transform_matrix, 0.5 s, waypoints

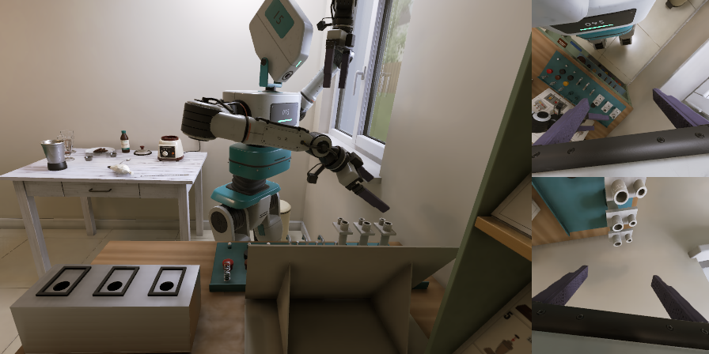R 555 -111 245, 52 64 -57, -57 75 33, 128. L 319 40 546, 0 0 -100, 0 100 0, 128. Base. Camera 720 -933 539, -54 78 -33, 81 59 5
right matrix: -0.635 -0.575 0.516 0.555 -0.158 0.751 0.641 -0.111 -0.756 0.325 -0.567 0.245; gripper: 0.128
left matrix: -1.000 0.000 0.000 0.319 0.000 1.000 0.001 0.040 0.000 0.001 -1.000 0.546; gripper: 0.128
base: 0.000 0.000 0.000

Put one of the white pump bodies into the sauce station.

right matrix: -0.919 -0.052 0.391 0.548 0.153 0.866 0.475 -0.093 -0.363 0.497 -0.788 0.227
left matrix: -1.000 -0.001 -0.001 0.320 -0.001 1.000 0.000 0.040 0.001 0.000 -1.000 0.546
